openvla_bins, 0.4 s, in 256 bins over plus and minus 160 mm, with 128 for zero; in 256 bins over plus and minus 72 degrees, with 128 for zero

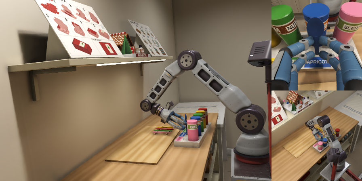R 282 202 1425, 83 46 -31, -42 15 -89, 7, tips 18 -12 146, 18 11 146, -18 12 146, -18 -13 145. Base. Camera 467, -9 -99 -11

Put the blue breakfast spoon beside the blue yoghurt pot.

128 132 129 128 128 128 0 128 128 128 128 128 128 128 128 128 128 128 128 128 128 128
